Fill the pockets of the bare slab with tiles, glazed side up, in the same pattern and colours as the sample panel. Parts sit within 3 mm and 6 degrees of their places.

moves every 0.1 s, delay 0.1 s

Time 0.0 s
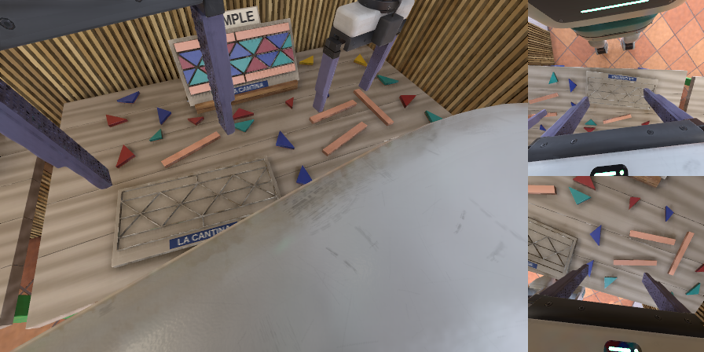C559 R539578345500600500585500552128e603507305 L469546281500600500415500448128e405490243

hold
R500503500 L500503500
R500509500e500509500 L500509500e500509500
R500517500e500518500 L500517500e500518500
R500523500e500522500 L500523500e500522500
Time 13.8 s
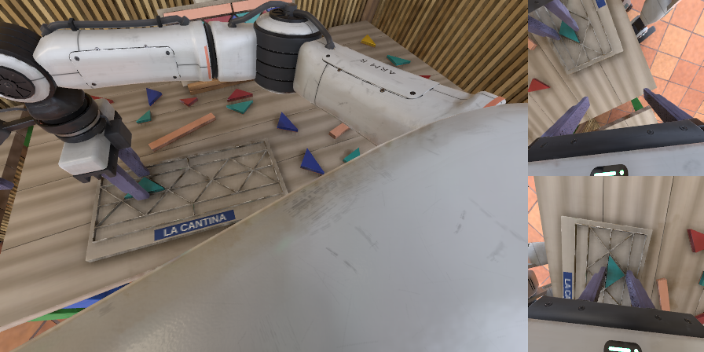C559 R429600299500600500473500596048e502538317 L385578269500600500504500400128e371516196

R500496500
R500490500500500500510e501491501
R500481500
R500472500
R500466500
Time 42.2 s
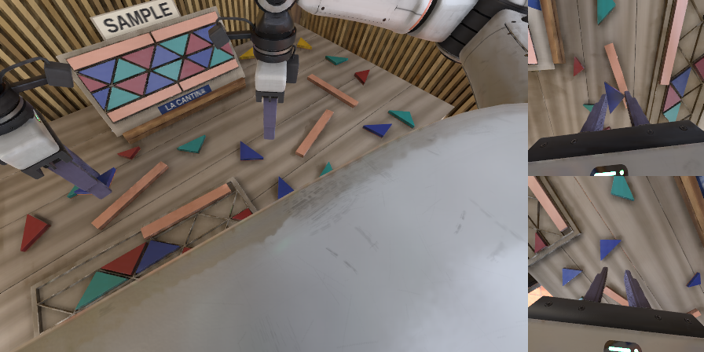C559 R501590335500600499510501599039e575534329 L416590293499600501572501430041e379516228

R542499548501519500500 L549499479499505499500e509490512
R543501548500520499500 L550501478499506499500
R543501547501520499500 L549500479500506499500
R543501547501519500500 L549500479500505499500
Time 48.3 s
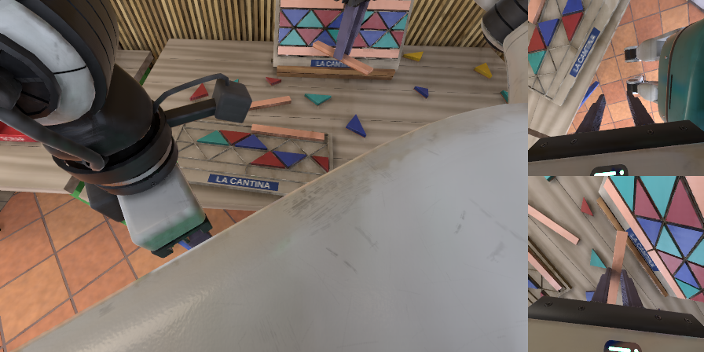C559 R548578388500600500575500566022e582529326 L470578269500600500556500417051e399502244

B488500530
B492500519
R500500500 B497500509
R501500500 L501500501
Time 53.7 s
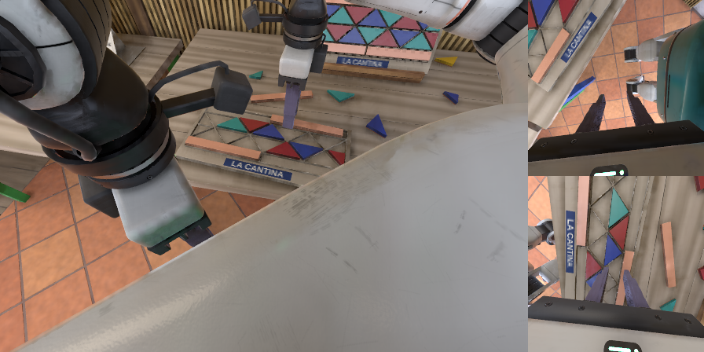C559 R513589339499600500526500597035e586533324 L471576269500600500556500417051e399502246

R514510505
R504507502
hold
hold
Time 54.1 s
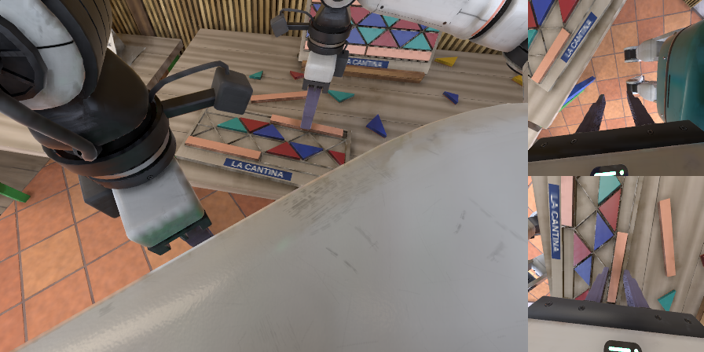C559 R522593342500600500526500597035e593535319 L471576269500600500556500417051e399502246

hold
R501501500500500501500
R501502500500500503500
R501506500
R500510500
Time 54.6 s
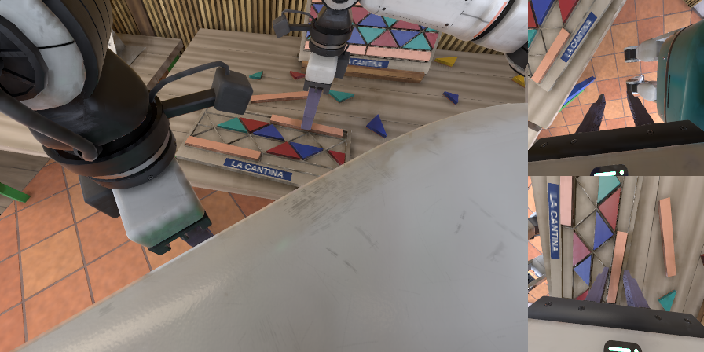C559 R522594342498600500526500597035e595535318 L471576269500600500556500417051e399502246

R500509500
R500505500
hold
R500500500
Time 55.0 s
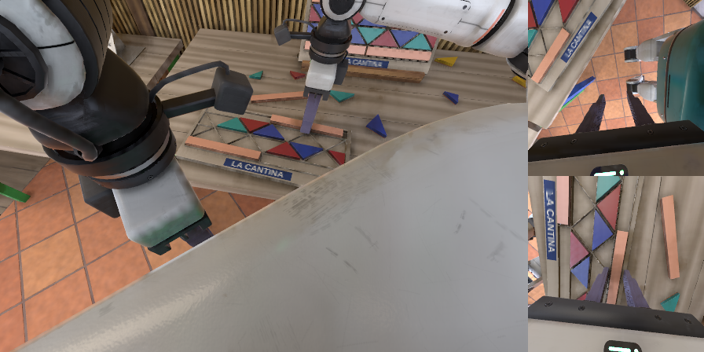C559 R522597342497600500526500597035e595536318 L471576269500600500556500417051e399502246

R500500500500501500465
hold
hold
hold
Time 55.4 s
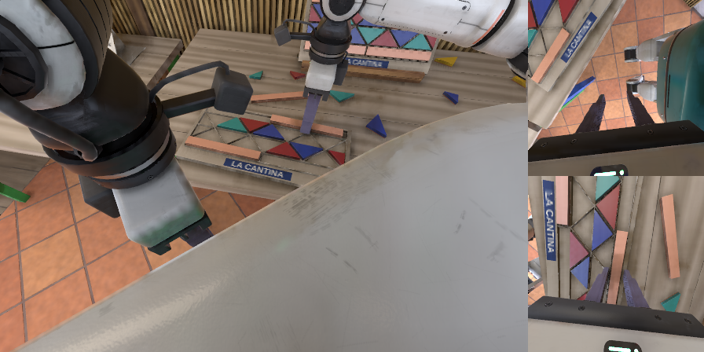C559 R522597342497600500527500596035e595536318 L471576269500600500556500417051e399502246

hold
hold
R500499500
R500496500
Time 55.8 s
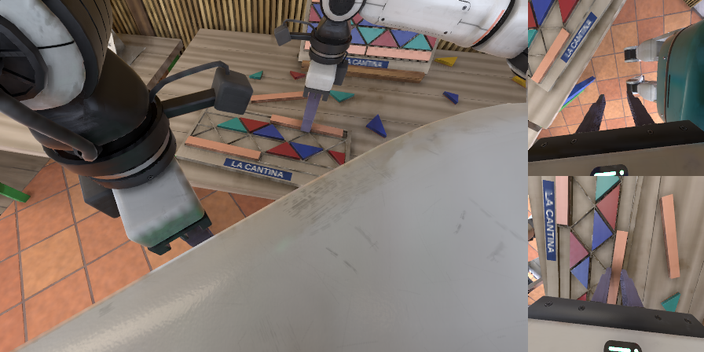C559 R523597342497600500527500596022e595536318 L471576269500600500556500417051e399502246

R501493500
R504492499500499499500
R506494498500499498500
R504496498500500498500
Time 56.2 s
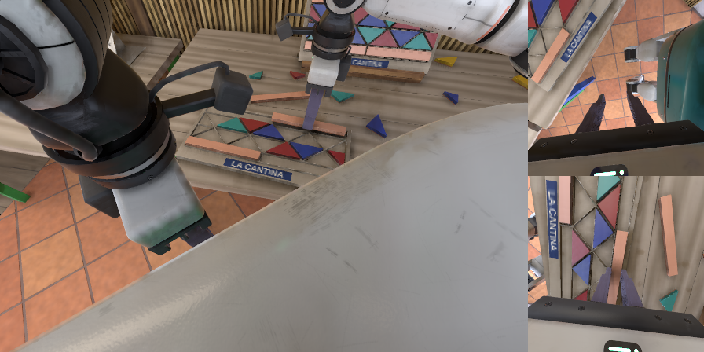C559 R524595342498600500526500597022e595535318 L471576269500600500556500417051e399502246

R502498499
hold
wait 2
R501503500
R501507500
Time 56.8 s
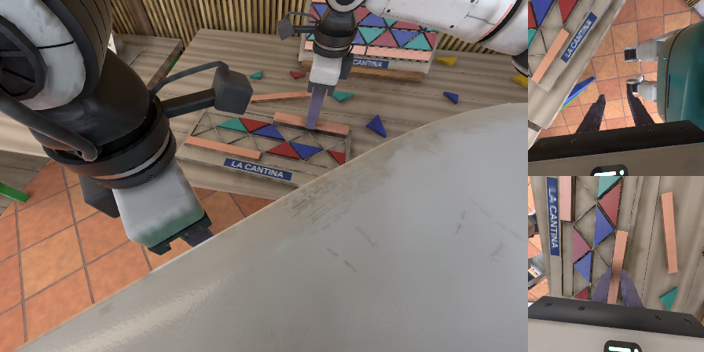C559 R525594341500600500526500596022e596535318 L471576269500600500556500417051e399502246

R501508500
R500507500
R500505500
R500502500500500500510
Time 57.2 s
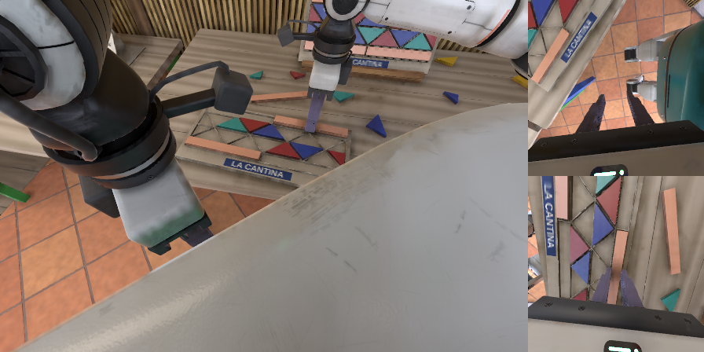C559 R525597341500600500526500596022e596536317 L471576269500600500556500417051e399502246

R500500500500500500507
hold
hold
R500498500
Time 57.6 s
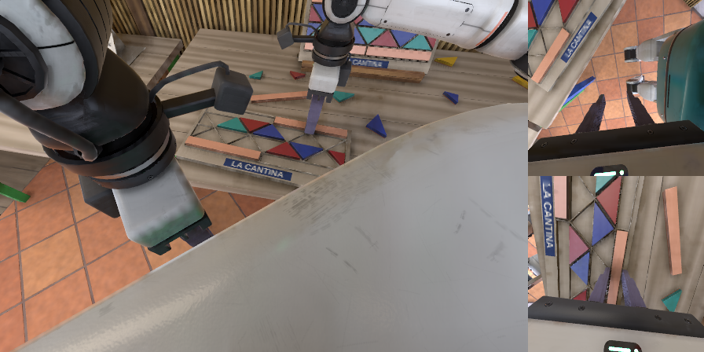C559 R525598341500600500526500596029e596536317 L471576269500600500556500417051e399502246

R503490501500501500500
R510482503500503500515
R526480508500507500500
R543483513500511500500
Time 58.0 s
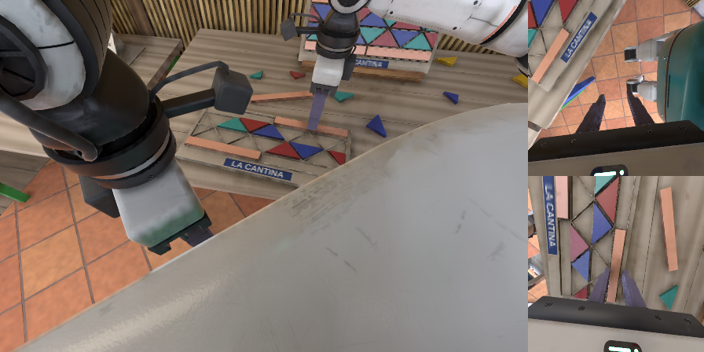C559 R528592343500600500530500596029e600534315 L471576269500600500556500417051e399502246

R555489517499514500500
R563495519499516499500
R565499520500516499500
R565500520501516500500
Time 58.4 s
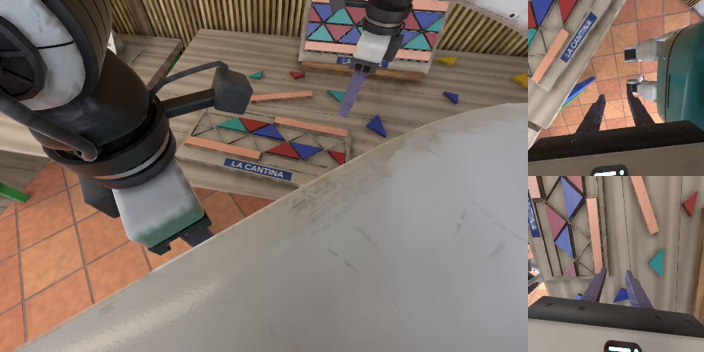C559 R553588350500600499550501587044e612532302 L471576269500600500556500417051e399502246

R566500520500517499500
R566500520500517499500
R565500520501517499500
R566500520501517499500
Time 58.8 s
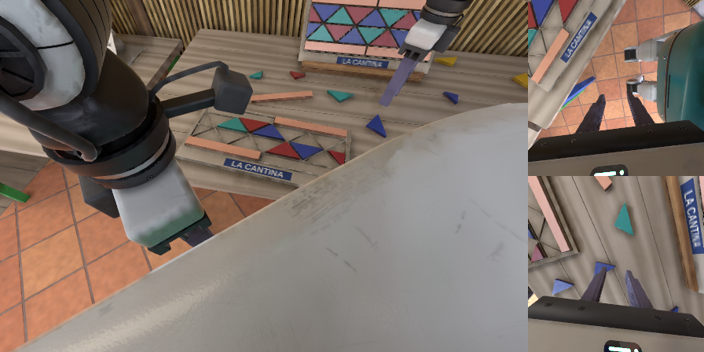C559 R582588359499600499570501571044e617531293 L471576269500600500556500417051e399502246

R566500521500516499500
R565501521500516499500
R564502521501517499500
R563504521501516499500
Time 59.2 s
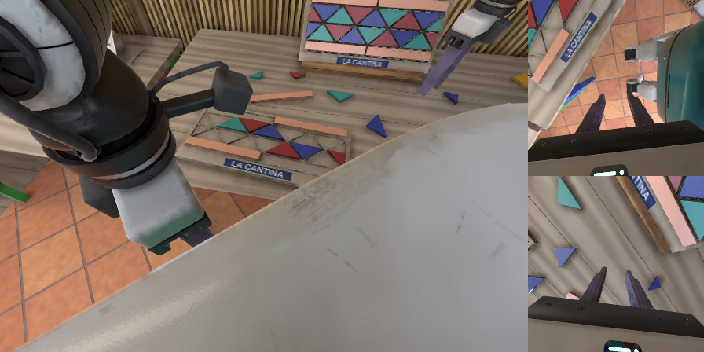C559 R608588367499600499584501554044e617531293 L471576269500600500556500417051e399502246

R556510518501514498500
R546515516501512498500e481502526
R532519512501508498500e484501522
R517522507501504498500e490503513
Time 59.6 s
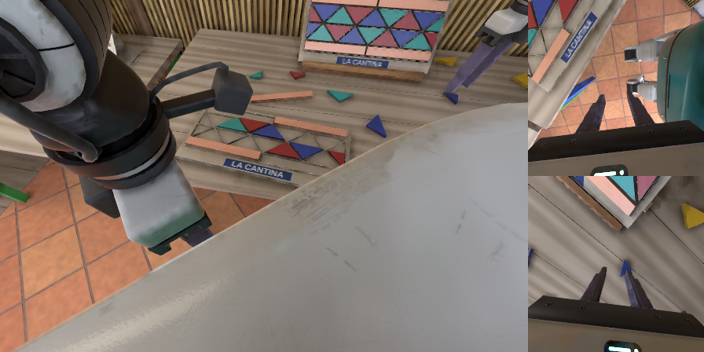C559 R634594375498600500595502533044e609533305 L471577269500600500556500417051e399502246

R507517504500502498500e495503506
hold
R500500502
hold
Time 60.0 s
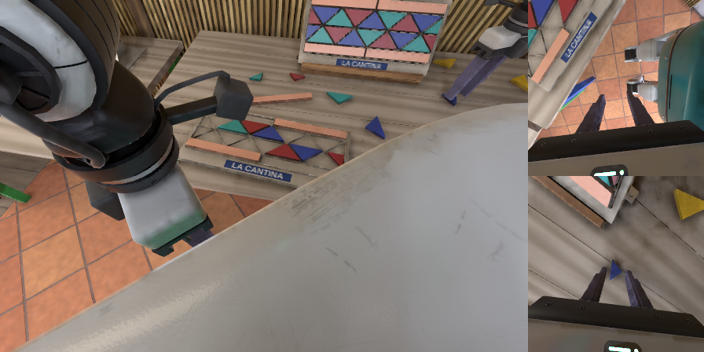C559 R637600376500600499595500530044e607534307 L471578269500600500556500417051e399502246

hold
hold
R500500500
R500501500
R500505500
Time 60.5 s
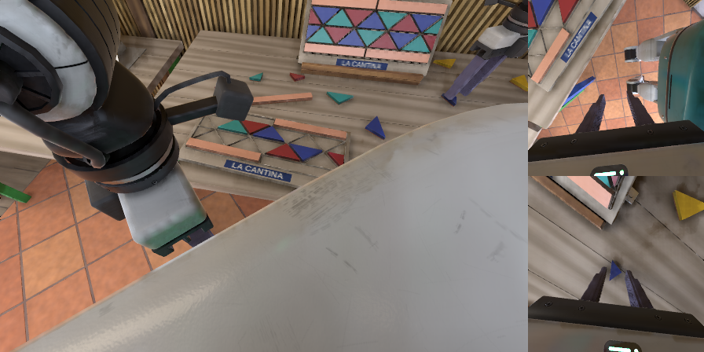C559 R637600376500600500595500530044e607534307 L471578269500600500556500417051e399502246

R500508501
R500506501
R500503500500500500460
R500501500500500500460
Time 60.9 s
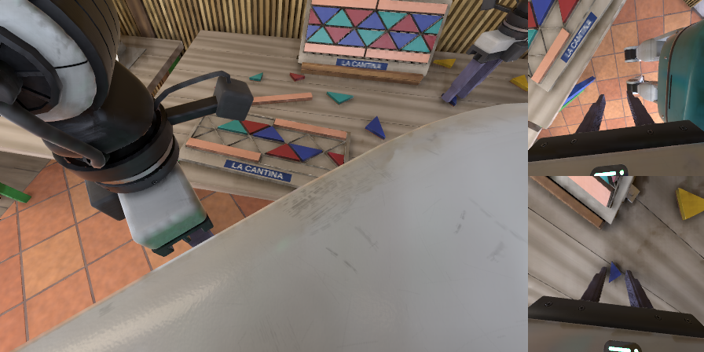C559 R637603376500600500595500530044e607535308 L471578269500600500556500417051e399502246

R500500500500500500460
hold
R500500500500500500490
R500500500500500500490
R499496500500499500490
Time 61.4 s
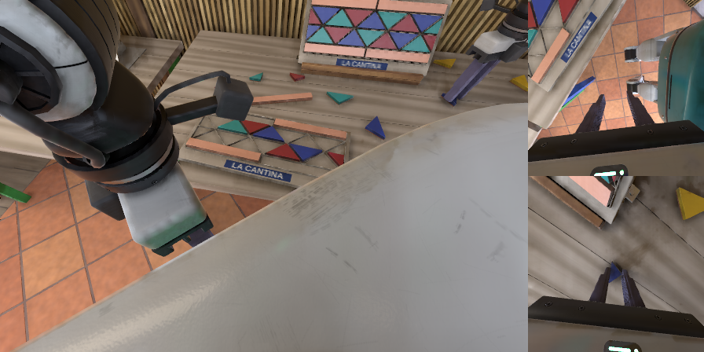C559 R637603376500600499595500530027e607535308 L471578269500600500556500417051e399502246

R496483499
R488473498501497500500
R472473495500492500500
R457478492500488501500
